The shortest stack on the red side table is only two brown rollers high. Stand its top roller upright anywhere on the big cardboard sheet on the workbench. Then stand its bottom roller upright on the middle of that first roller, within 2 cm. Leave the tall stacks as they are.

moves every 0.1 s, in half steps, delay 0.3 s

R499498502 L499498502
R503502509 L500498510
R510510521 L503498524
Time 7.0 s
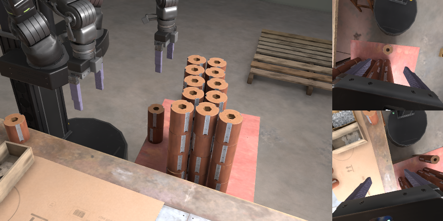C537 R445656468500600500537500593110e378562513 L503672552500600500537500593110e459571616

R521522541 L507500546
R534534560 L510500567
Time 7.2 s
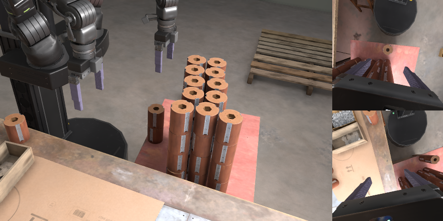C537 R445656468500600500537500593110e378562513 L503672552500600500537500593110e459571617

R542544573 L512498586
R547550581 L515498595
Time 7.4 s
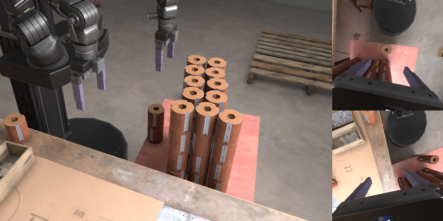C537 R446658471500600500537500593110e378562513 L504672555500600500537500593110e459571618

R547550583 L516498601
R548550582 L515498602
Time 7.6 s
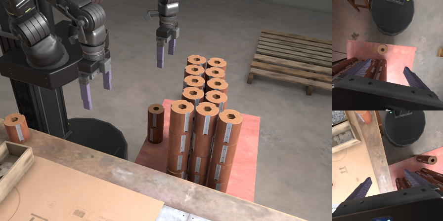C537 R451662478500600500537500593110e380562512 L505672563500600500537500593110e458569622

R548552582 L513498601
R548552582 L514500600
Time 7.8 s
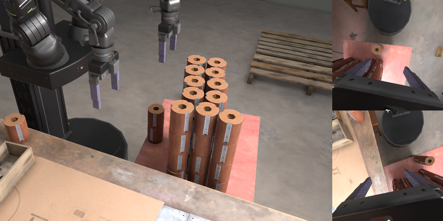C537 R457670489499600500537500593110e385563510 L507672577500600500537500593110e455566632

R547550583 L516500601
R547550583 L516498601
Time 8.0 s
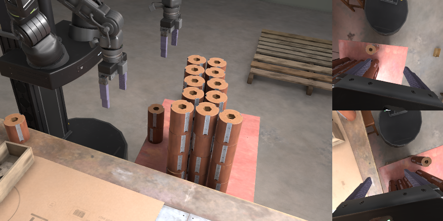C537 R462674496499600500537500593110e388564509 L508672585500600500537500593110e454565636

R548550582 L513498591
R548552582 L509498579
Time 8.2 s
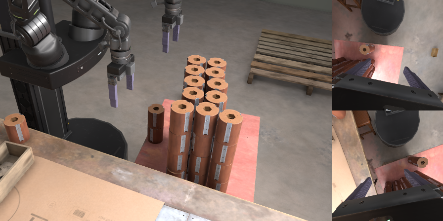C537 R467680505499600500537500593110e394566508 L510672596500600500537500593110e452564641

R547552581 L507498561
R548550582 L506498541
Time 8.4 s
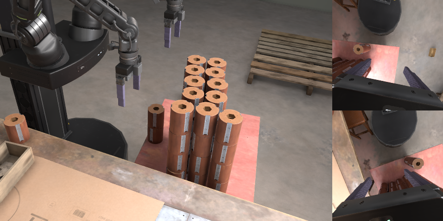C537 R472686514499600500537500593110e402568507 L512672607500600500537500593110e450563646

R548550579 L502500521
R548554579e574544527
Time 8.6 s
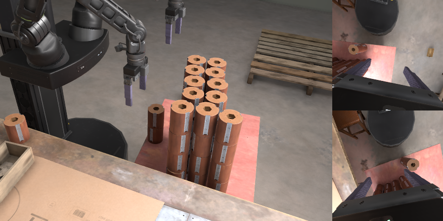C537 R479694526499600500537500593110e415574509 L513672616500600500537500593110e447563651

R544560577 L497498501
R542566570
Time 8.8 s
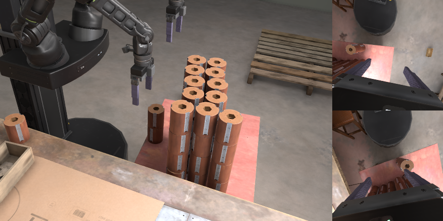C537 R483698532499600500537500593110e419576510 L514672619500600500537500593110e447563651

R534568557
R525570544
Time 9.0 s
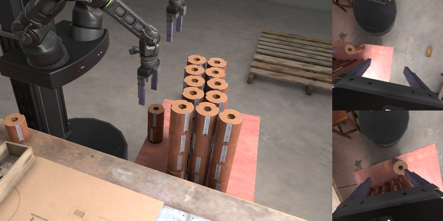C537 R489704541499600500537500593110e428581514 L514672619500600500537500593110e447563651

R515560525
R506540509
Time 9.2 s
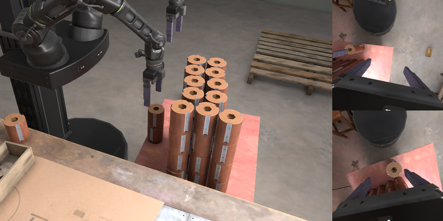C537 R494714550499600500537501593110e439589520 L514672619500600500537500593110e447563651

R501522503
hold
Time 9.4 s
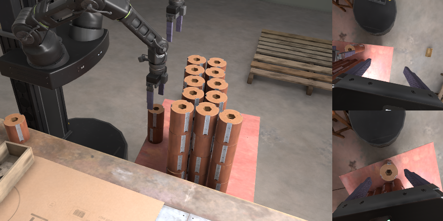C537 R496720553499600500537500593110e442592522 L514672619500600500537500593110e447563651

hold
hold
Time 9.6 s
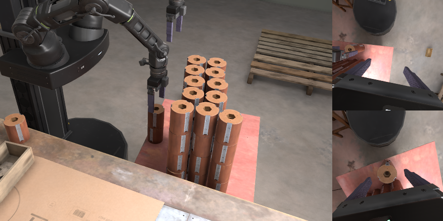C537 R496724554499600500537500593110e444596524 L514672619500600500537500593110e447563651

hold
hold
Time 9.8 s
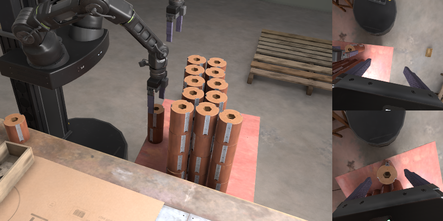C537 R496725554500600500537500593110e445596524 L514672619500600500537500593110e447563651

R498496499 L497496501
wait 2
R496502499
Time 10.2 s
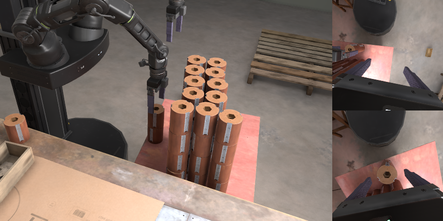C537 R496724554500600500537500593110e444596524 L514672619500600500537500593110e447563651

R497510498
R498522496
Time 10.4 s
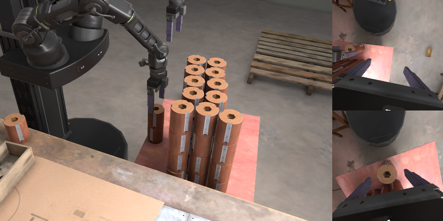C537 R496724554500600500537500593110e444596524 L514671619500600500537500593110e447563651

R499538497
R499552497500500500484
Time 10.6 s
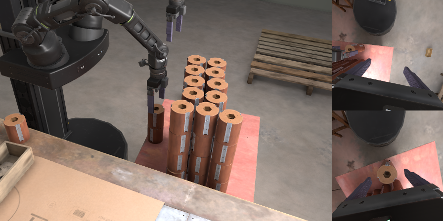C537 R496724554500600500537500593110e444596524 L514671619500600500537500593110e447563651

R499556497
R498550499e516538501
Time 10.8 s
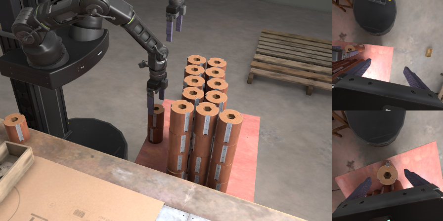C537 R496727553500600500537500593110e445597524 L514671619500600500537500593110e447563651

R498536499
R497524501499500497460
